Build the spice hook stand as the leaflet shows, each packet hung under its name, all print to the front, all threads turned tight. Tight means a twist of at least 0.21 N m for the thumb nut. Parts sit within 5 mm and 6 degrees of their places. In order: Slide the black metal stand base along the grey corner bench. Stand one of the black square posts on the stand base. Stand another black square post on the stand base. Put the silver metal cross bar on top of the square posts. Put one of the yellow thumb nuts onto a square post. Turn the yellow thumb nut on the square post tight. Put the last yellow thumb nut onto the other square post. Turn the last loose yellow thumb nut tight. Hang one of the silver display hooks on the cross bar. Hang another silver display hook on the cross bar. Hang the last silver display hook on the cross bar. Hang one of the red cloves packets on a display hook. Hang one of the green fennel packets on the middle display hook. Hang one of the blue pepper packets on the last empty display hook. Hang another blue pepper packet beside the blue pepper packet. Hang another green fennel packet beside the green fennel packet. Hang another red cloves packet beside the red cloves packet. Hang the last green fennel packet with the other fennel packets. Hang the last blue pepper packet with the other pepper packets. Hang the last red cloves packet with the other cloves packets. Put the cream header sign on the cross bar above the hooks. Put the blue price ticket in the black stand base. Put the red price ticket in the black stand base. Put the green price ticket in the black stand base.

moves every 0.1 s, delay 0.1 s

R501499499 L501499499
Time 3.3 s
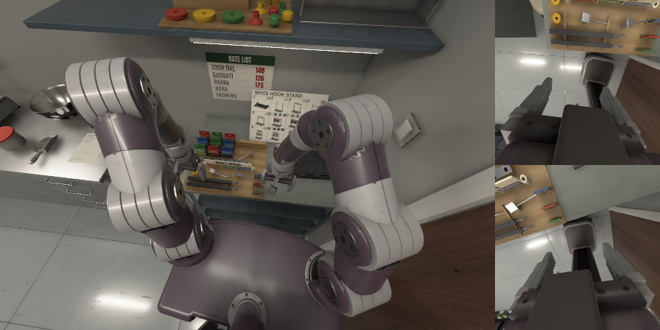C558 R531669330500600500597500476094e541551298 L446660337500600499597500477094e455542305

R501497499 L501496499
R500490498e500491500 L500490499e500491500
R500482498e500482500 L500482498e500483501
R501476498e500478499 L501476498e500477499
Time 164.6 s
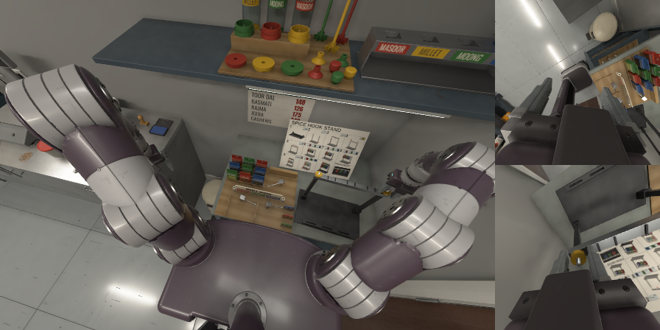C558 R647677326500600502413499550038e607573293 L418650332500600500581500559094e445540296

R499499498500457499500
R499499499500452499500
R499499499500451500500
R499499499500450500500
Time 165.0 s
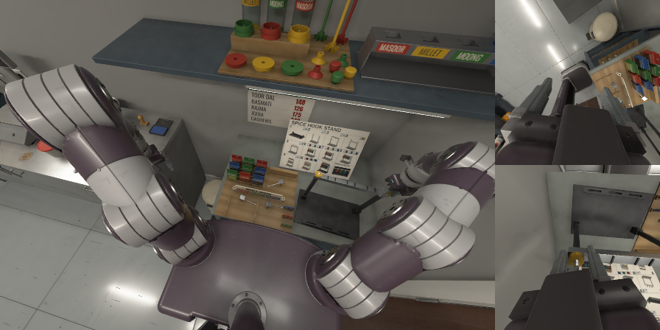C558 R647676325500600501400501494039e607573292 L418650332500600500581500559094e445540296

R498499499500450500500
R497499500500450500500
R498499499500450500500
R498499499500451499500
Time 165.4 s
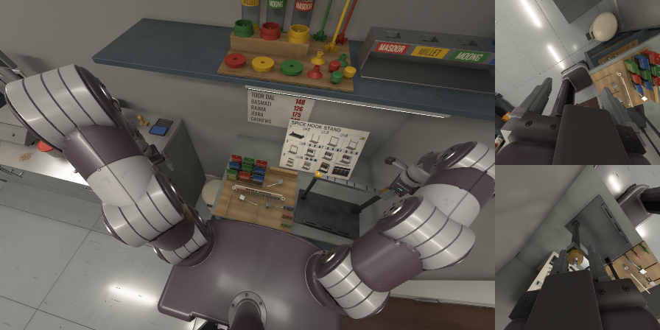C558 R647677326500600501432501427038e606573292 L418650332500600500581500559094e445540296

R499499499500451499500
R499499499500450500500
R500499499500450500500
R500499499500450500500
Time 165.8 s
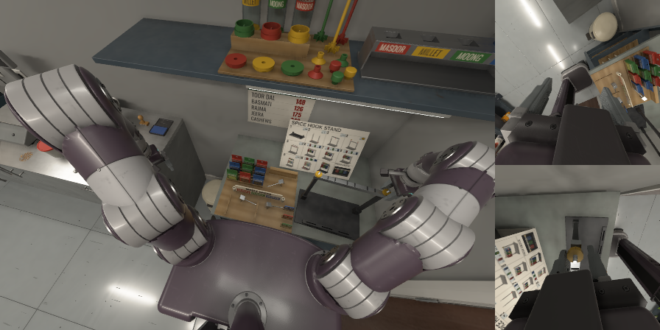C558 R647676325500600501500501400038e607573292 L418650332500600500581500559094e445540295

R500499499500450500500
R499499498500451500500
R499499498500454499500
R499499499500467499500
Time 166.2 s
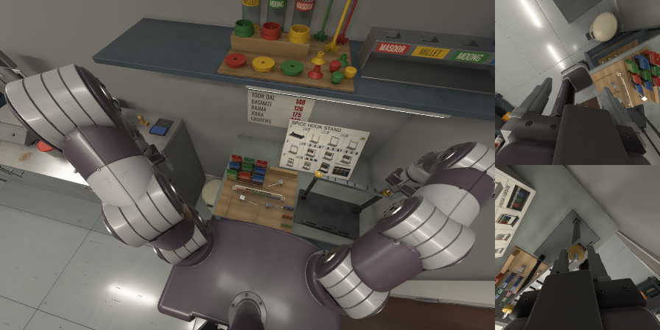C558 R647677325500600501569501427038e607573292 L418650332500600500581500559094e445540295

R499499499500483500500
R500499499500494500500
R500499499
hold
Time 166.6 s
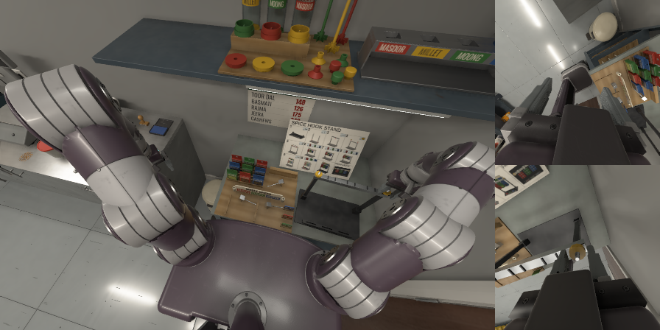C558 R647676325500600501588500453038e607573292 L418650332500600500581500559094e445540296

R499499499500500500462
hold
hold
hold
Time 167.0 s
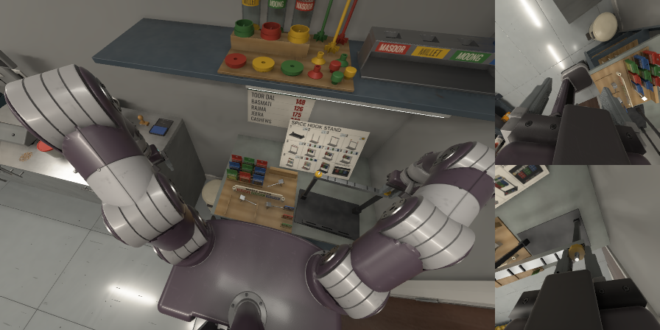C558 R647677325500600501589500453028e607573292 L418650332500600500581500559094e445540296

R499499499500504500500
R499499499500521500500
R499499499500540500500
R499499498500549500500
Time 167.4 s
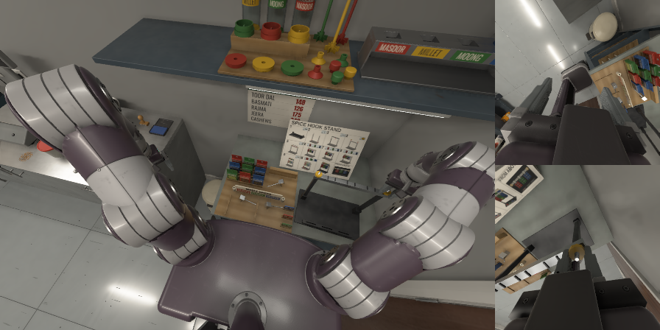C558 R647677326500600501576500435027e607573292 L418650332500600500581500559094e445540296

R500499498500551500500
R501499498500551500500
R501499498500551500500
R501499498499551500500
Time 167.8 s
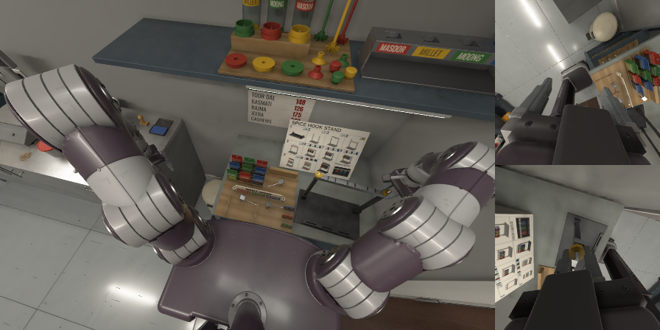C558 R647677326500600502510502400027e607573292 L418650332500600500581500559094e446540295

R502499497499549500500
R502499496499542500500
R501499495499536500500
R501499494499530500500
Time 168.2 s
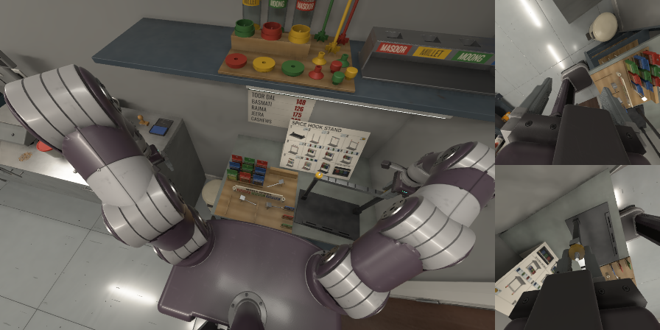C558 R647677326500600502445502417027e607573291 L418650331500600500581500559094e446540294

R500499494499525500500
R500499493499522500500
R499499493499519500500
R499499494498513501500
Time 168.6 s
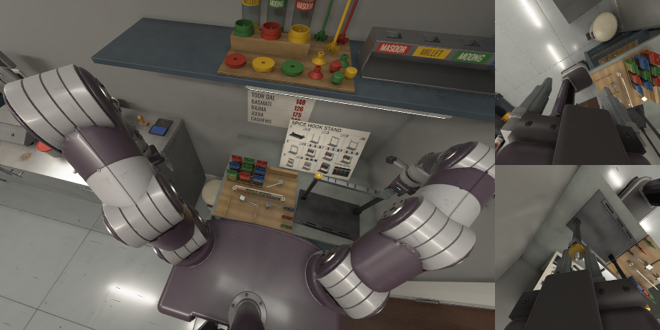C558 R647677325500600502419502442027e606572291 L418650331500600500581500559094e445540294

R498499495499508501500
R498499495499506500500
R498499495499506500500
R498499495499506500500
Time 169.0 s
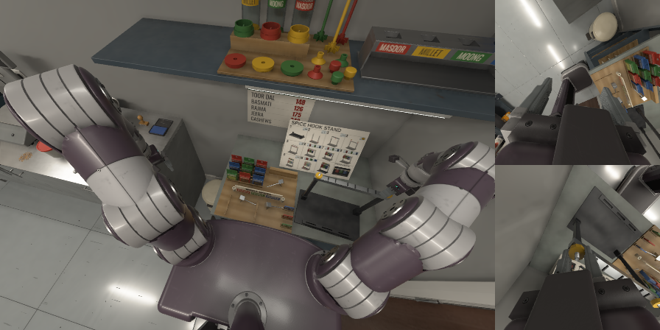C558 R647677325500600502412501452027e606572291 L418650331500600500581500559094e445540294

R498499495499506500500
R498499495499509501500
R497499495499511501500
R497499495499508500500
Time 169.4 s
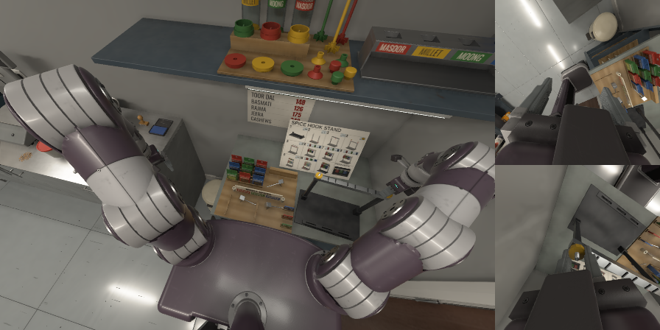C558 R647677325500600502407501463027e606572291 L418650331500600500581500559094e445540294

hold
hold
R497499495499503501500
R497499495499506501500
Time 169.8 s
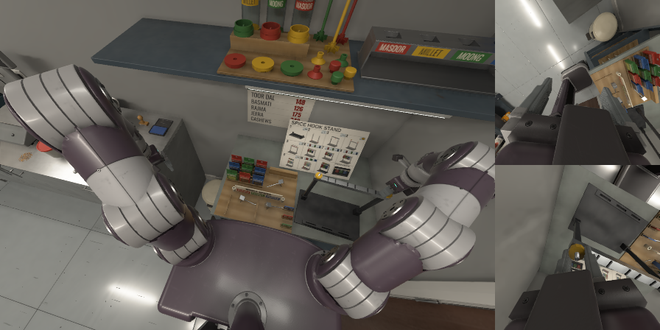C558 R647677326501600502405501468027e606572291 L418650331500600500581500559094e445540294

R497499495499506501500
R497499495499505501500
hold
R496499495499502501500
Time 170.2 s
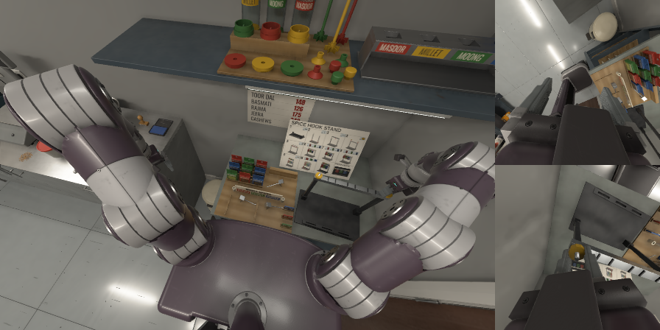C558 R647677326501600502403501475027e606573291 L418650331500600500581500559094e445540294

hold
hold
R498498498500500500500
hold
hold
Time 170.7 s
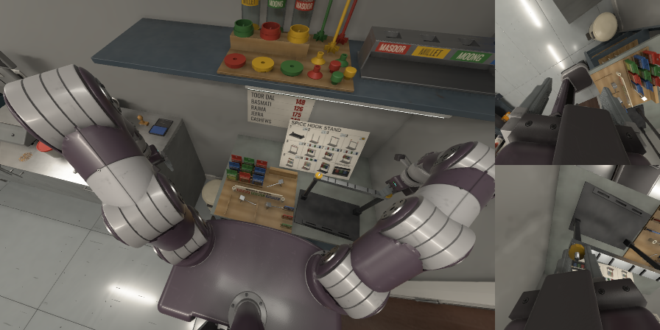C558 R647677326501600502403501476027e606573292 L418650331500600500581500559094e445540294

hold
R499499499
hold
hold
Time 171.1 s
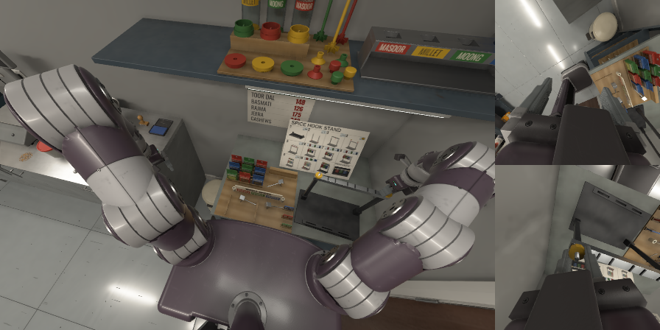C558 R647677326500600502403501476027e607573292 L418650331500600500581500559094e445540295

hold
R499499499500500500500
hold
hold
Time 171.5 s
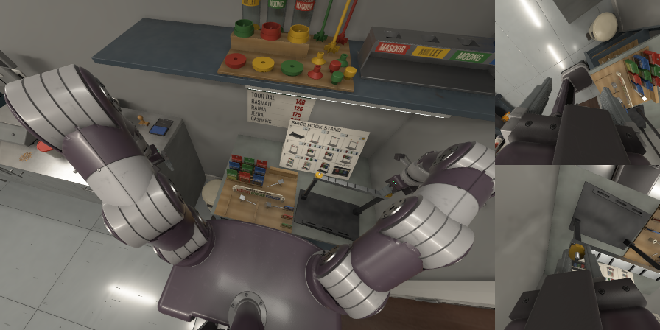C558 R648677327500600502403501476027e607573293 L418650332500600500581500559094e445540295

hold
hold
R499499499500500500513
hold
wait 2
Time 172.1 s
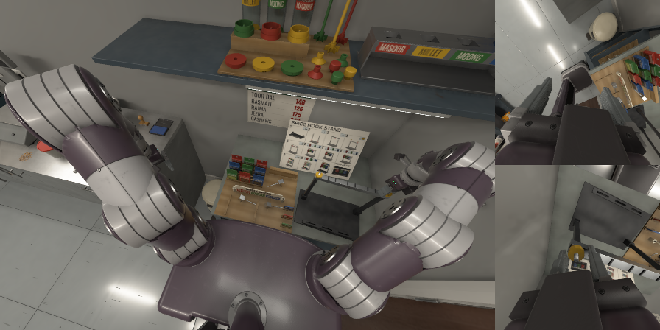C558 R648677327500600501403501477040e607574293 L418650332500600500581500559094e445540295

hold
hold
R499499494500492500500
R498498490500486500500
R499498491500484500500
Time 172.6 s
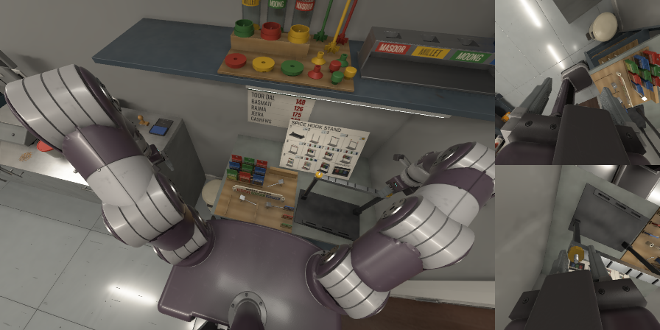C558 R647677325500600501405501469040e607573292 L418650332500600500581500559094e445540295

R500499494500485500500
R500499497500491500500
hold
hold
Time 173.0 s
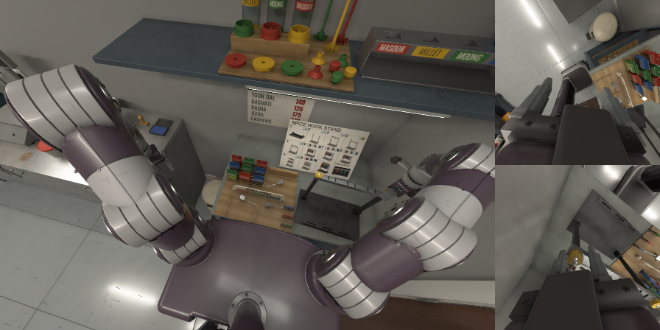C558 R648676324500600502412501453040e607572291 L418650332500600500581500559094e445540296

R499499499500500500460
hold
hold
hold
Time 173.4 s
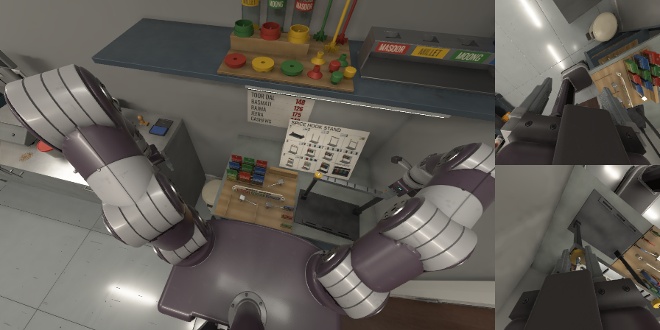C558 R648676324500600502412501453029e607572291 L418650332500600500581500559094e445540295

hold
R496500498499505500500
R496500498499511501500
R497500498500513501500
R497500497500512501500
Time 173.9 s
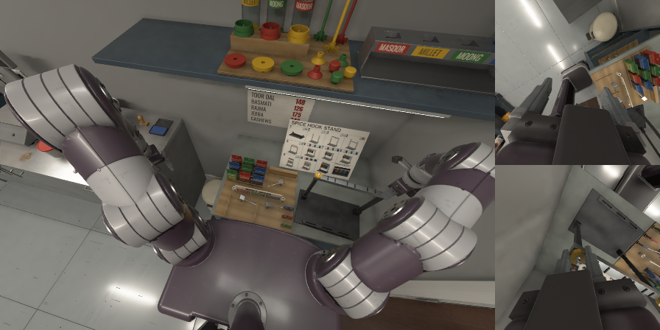C558 R648676324501600501408501460029e607572291 L418650332500600500581500559094e445540295

R497500497499508501500
hold
hold
R497500498500506500500
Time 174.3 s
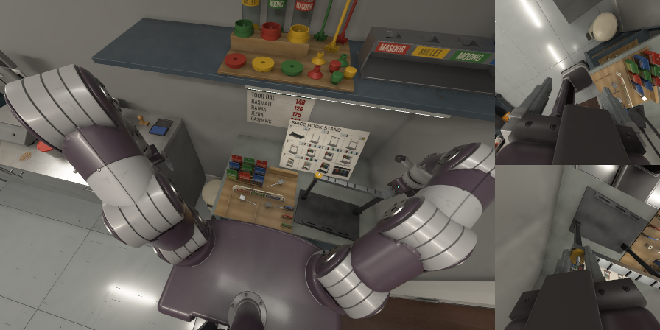C558 R648676324500600501404501471028e607572291 L418650332500600500581500559094e445540295

R497500498500512500500
R497500497500513501500
R497500497500512501500
hold
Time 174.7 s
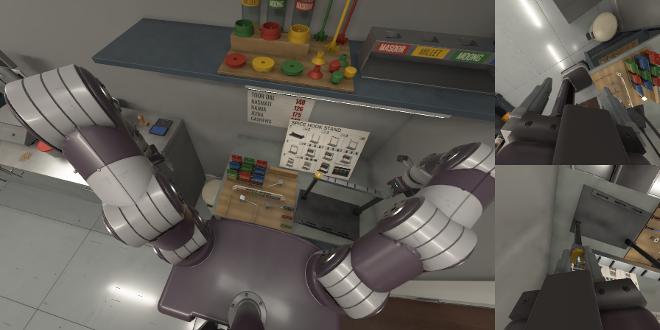C558 R648676324501600502401501483027e607572291 L418650332500600500581500559094e445540295

R498500497499503501500
hold
hold
R498500497499505501500
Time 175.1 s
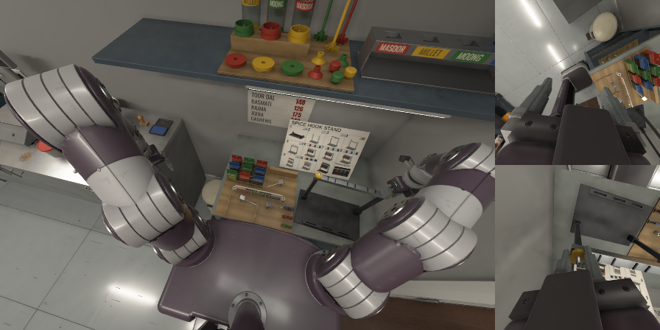C558 R648676324501600502401501489027e607572291 L418650332500600500581500559094e445540295

R498500497499508501500
R498500497500509500500
R498500497500508500500
hold
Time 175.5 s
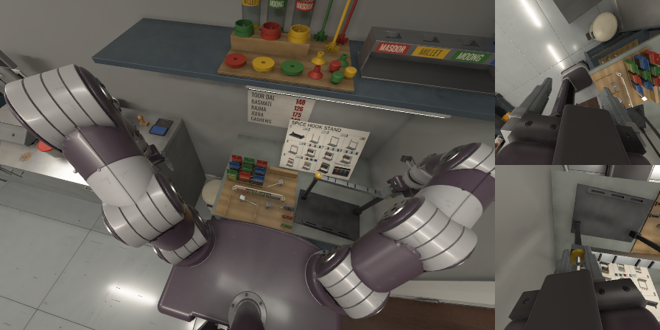C558 R648676324501600502400501498027e607572291 L418650332500600500581500559094e445540295

hold
R499499499500500500500
hold
hold
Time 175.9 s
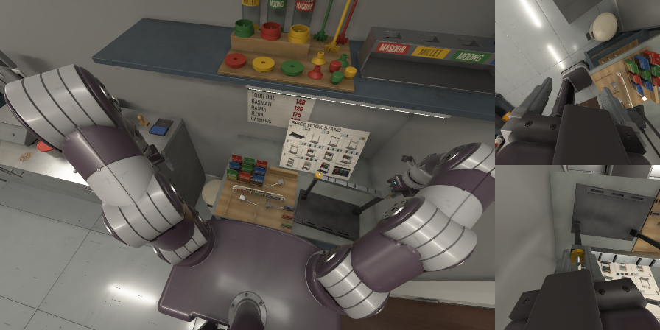C558 R648676324500600502400501499027e607572291 L418650332500600500581500559094e445540295

hold
R499499499
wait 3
R499499499500500500513
hold
hold
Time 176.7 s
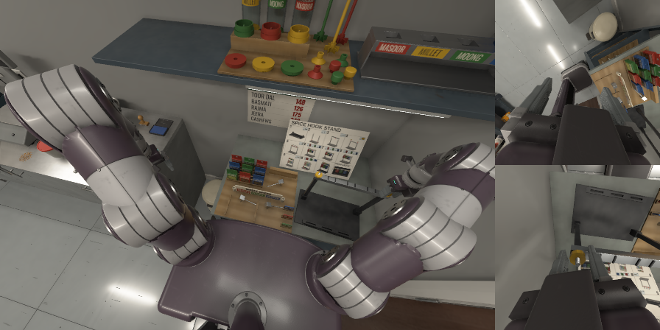C558 R648676324500600501400500499040e607572292 L418650332500600500581500559094e445540295

hold
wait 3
R499492498500501500500
R498482497500502500497
R493469495500500500500
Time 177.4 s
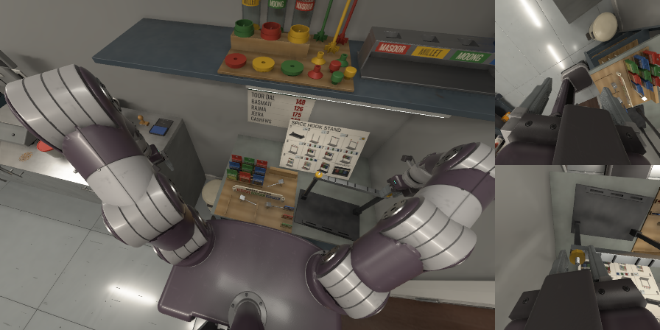C558 R648675324500600501400500500040e607572291 L418650332500600500581500559094e445540295

R486457492499497500500
R475453488499495500500
R464456483499493500500
R456461482498489500500
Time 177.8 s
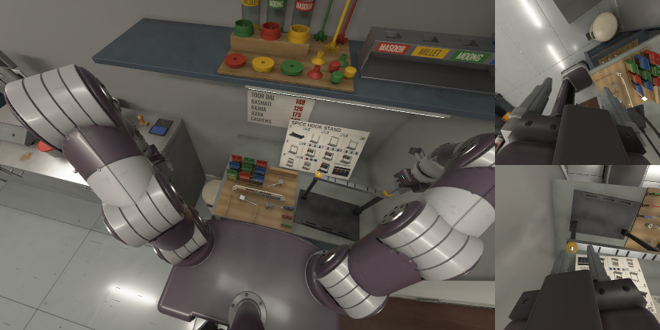C558 R642659321501600501400501497037e599559286 L418650332500600500581500559094e445540295

R450466483498484500500
R449480492497475500500
R450500503495465500500
R453515511494459499500
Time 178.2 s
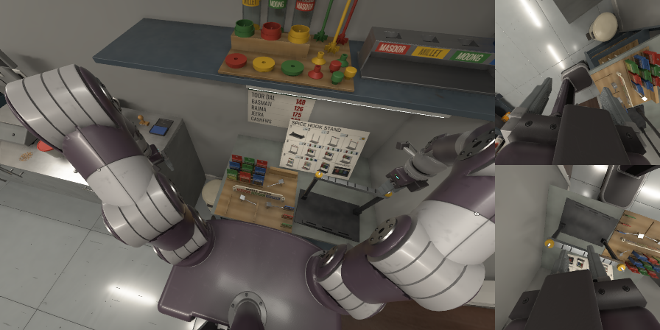C558 R622645316503600499404503472037e583545279 L418650332500600500581500559094e446540296

R456521515494458499500
R457523517494458499500
R457523517495457499500
R458523516495457499500
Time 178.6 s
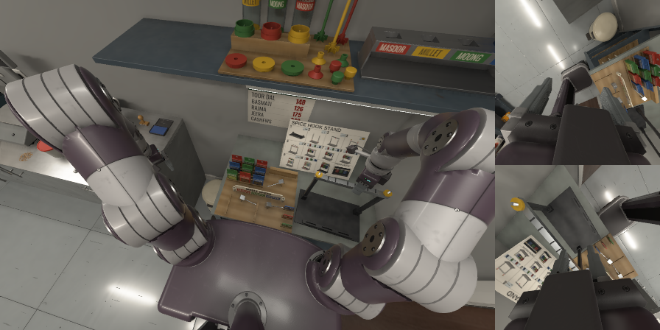C558 R602654322509599493439500421037e574546284 L418650332500600500581500559094e446540295

R459523515495458499500
R459523516495458499500
R459523517494457498500
R458523518494457498500
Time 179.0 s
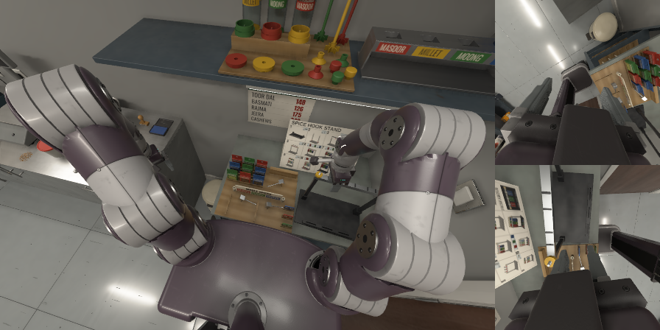C558 R585664329517598492497493400037e566551294 L418650332500600500581500559094e446540296

R458524518494458498500
R458524517494458497500
R457524518493458497500
R456524518493459497500
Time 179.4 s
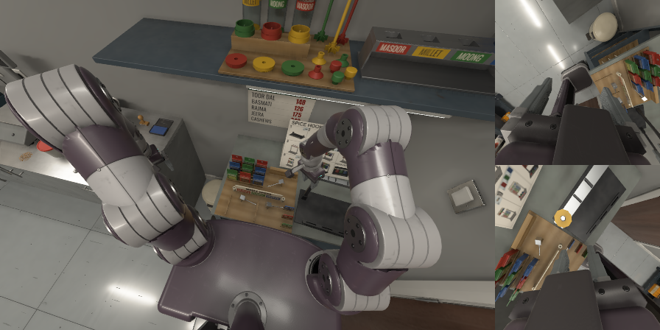C558 R566674337526597496556481419037e553559303 L418650332500600500581500559094e446540295

R456525519493459496500
R455525520492459495500
R454526520492459494500
R464533522493465495500
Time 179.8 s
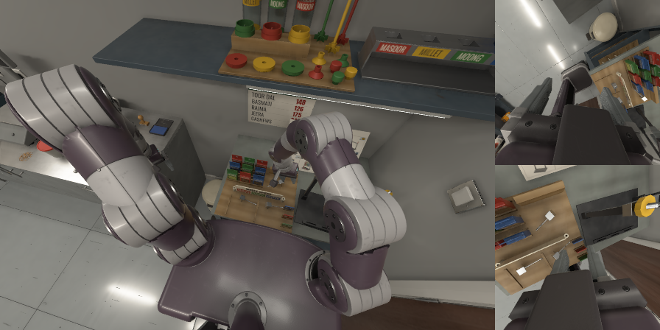C558 R547684346533594502590469469037e538571310 L418650332500600500581500559094e446540295

R479542526494474496500
R498548528495485497500
R513551527497494498500
R521550525499499499500
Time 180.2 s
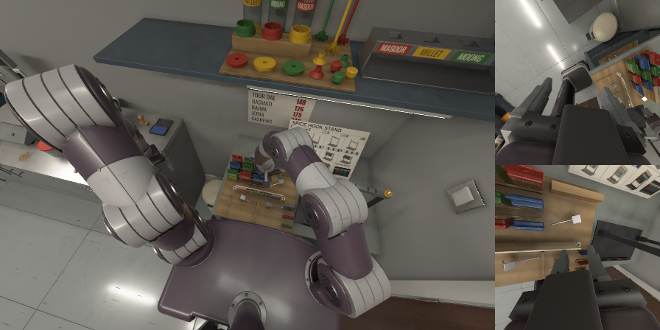C558 R538701358539592506592461509037e529591318 L419650332500600500581500559094e447540295

R523548522499501499500
R520540515500501499500
R515530507
R508518502
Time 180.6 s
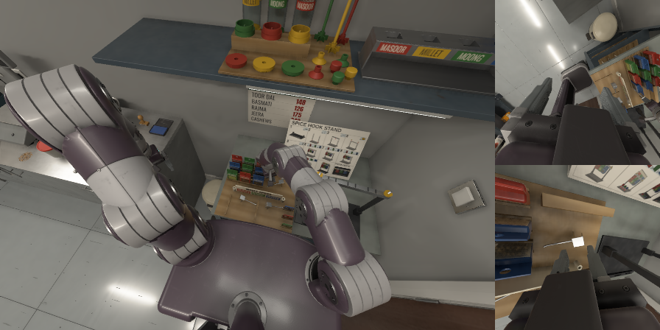C558 R546722367541591502591459510037e534615323 L418650331500600500581500559094e446540295

hold
R502501499
hold
R501500499
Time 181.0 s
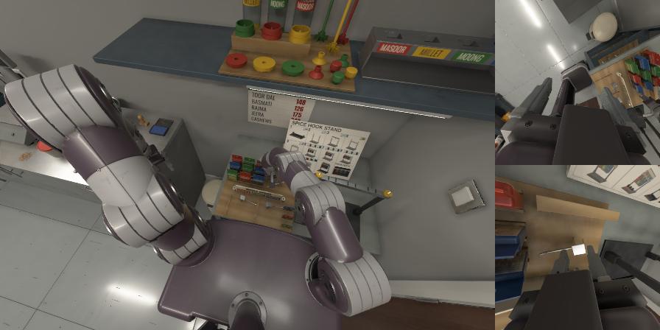C558 R548727368541591503591459509037e535620324 L418650332500600500581500559094e446540295

hold
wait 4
R502499499
hold
hold
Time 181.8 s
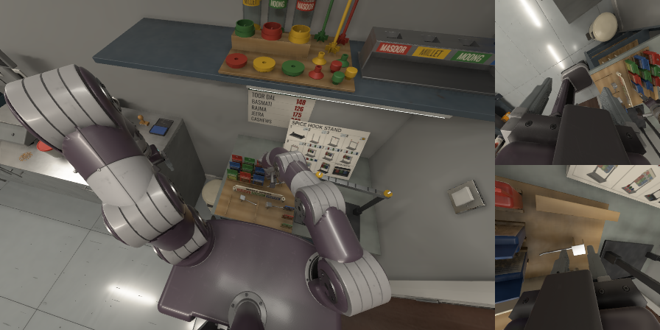C558 R549727368541591504591459509037e536620324 L419650332500600500581500559094e446540295

hold
R502500498501498500500
R504501498501497500500
R505504499501498500500
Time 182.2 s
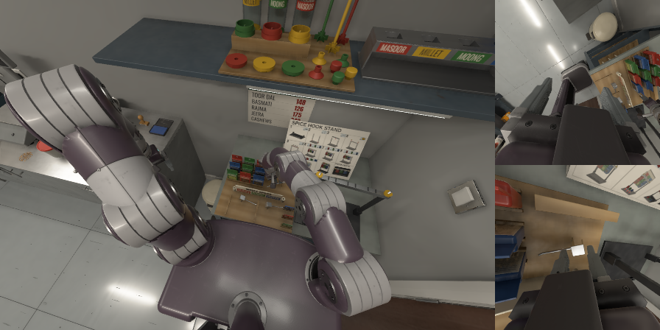C558 R549727368541591505591459511037e536620323 L419650332500600500581500559094e446540295

R505507500
R505508500
R505508500
R504508499
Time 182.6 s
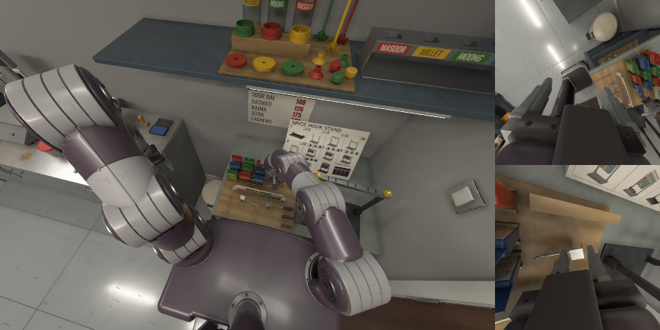C558 R551730368541591506590459512037e537622323 L419650332500600500581500559094e446540295

R503505499500500500463
hold
hold
hold
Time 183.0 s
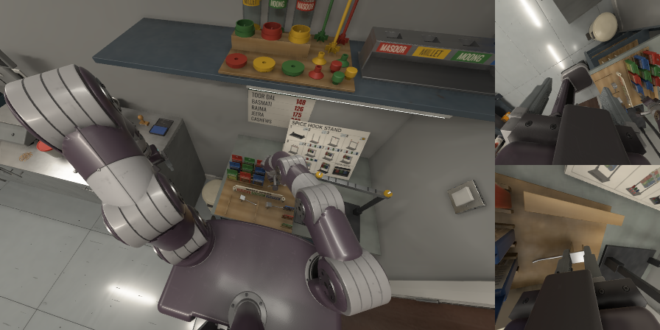C558 R552732368541591506590459512026e538625323 L418650332500600500581500559094e446540295

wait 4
R501498499
R501488498
R502475496500499500500
R505462488498496501500
R510454477495492502500
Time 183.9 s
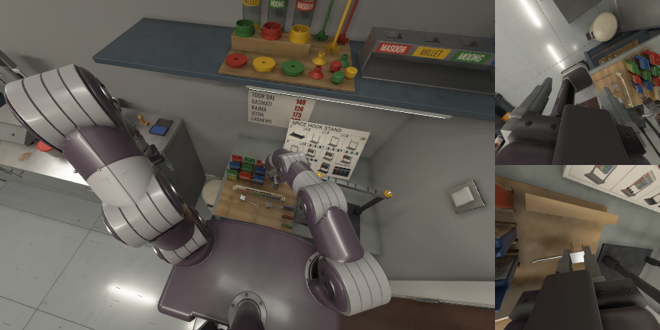C558 R552727368541591506590459512026e537619323 L418650332500600500581500559094e446540295

R516456463491487503500
R522462452489484504500
R524465448489483505500
R524466447489483505500
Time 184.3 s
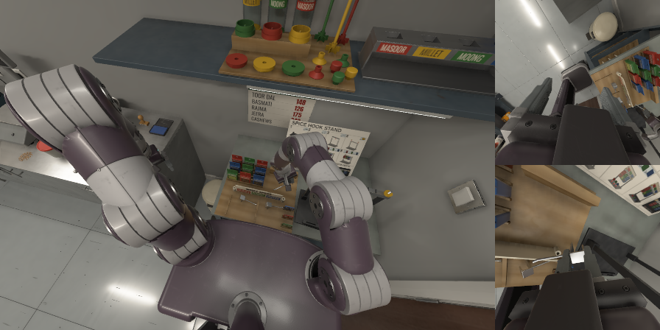C558 R558709354535593504588465533026e543593321 L419650332500600500581500559094e446540295

R525467447490483505500
R526466449491483506500
R531465455491484507500
R536465464491485508500
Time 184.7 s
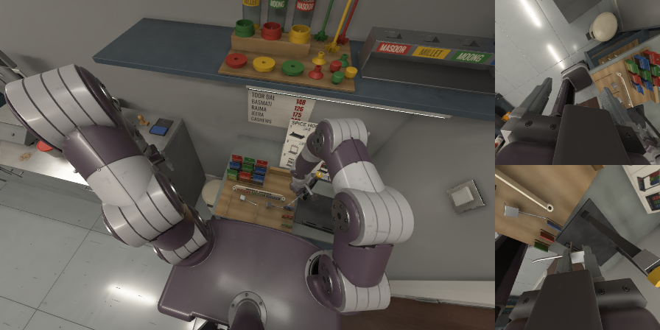C558 R568695332526596500578479558026e553573312 L418650332500600500581500559094e446540295

R535472478494488507500
R530479491496491506500
R527483498497492505500
R526484500498492505500
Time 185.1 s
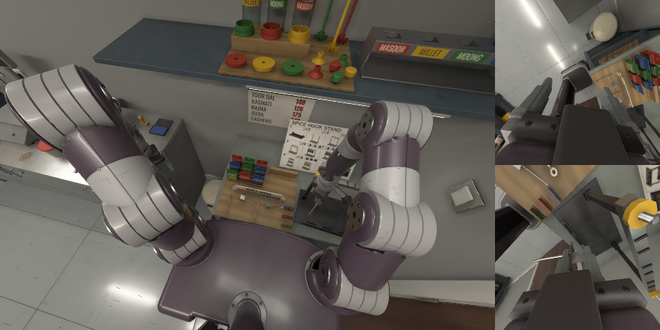C558 R582682323516599496567492574026e568559307 L418650332500600500581500559094e445540296

R527484503499492505500
R527485507500491504500
R527486509500490504500
R528486511500489504500
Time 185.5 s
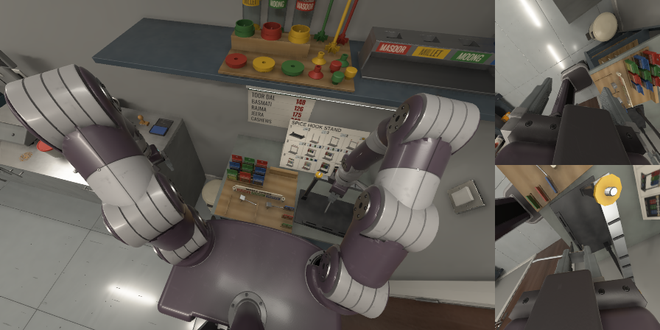C558 R594676324509599495558499581026e578554303 L418650332500600500581500559094e446540295

R536483515502485505500
R542481518503482506500
R533493516503486504500
R519507512502492502500
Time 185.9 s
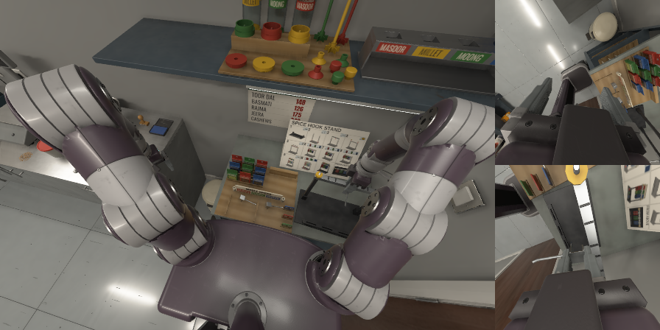C558 R609669331501600498540501592026e587554299 L418650332500600500581500559094e446540295

R508508506501496500500
hold
hold
hold
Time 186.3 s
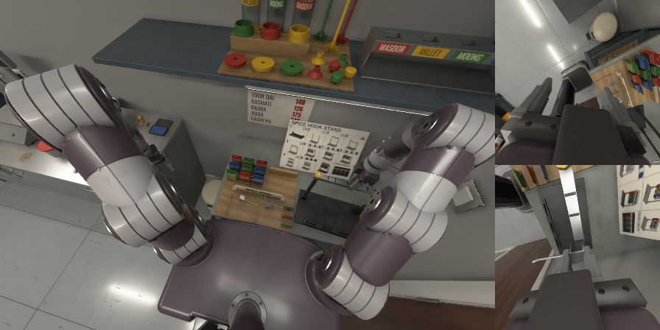C558 R614671335500600500533500595026e590558300 L418650332500600500581500559094e445540295

hold
R500500499
hold
hold
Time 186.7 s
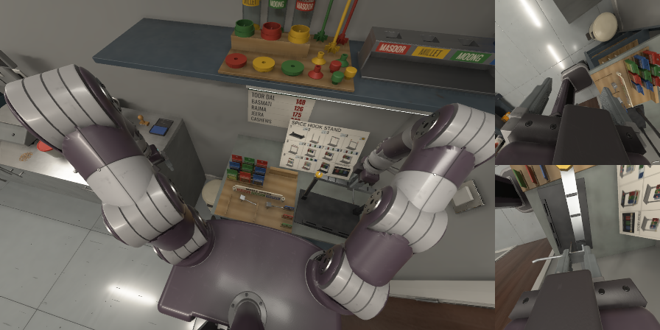C558 R614671335500600500533500595026e590558301 L418650332500600500581500559094e446540296

hold
hold
hold
hold
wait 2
